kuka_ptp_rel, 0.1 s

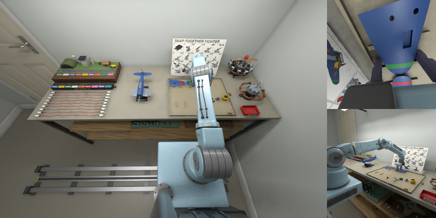R joints 0 76 -19 44 0 75 56, 760 -83 20, 0 0 -100, -100 4 0, 66. Torso joints 549. Base. Camera 9 184 722, 53 0 -85, -1 -100 0

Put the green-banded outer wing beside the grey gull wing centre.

PTP_REL {A1 -0.02, A2 -0.20, A3 -0.04, A4 0.11, A5 -0.08, A6 0.18, A7 -0.06}
GRIP(56.3)
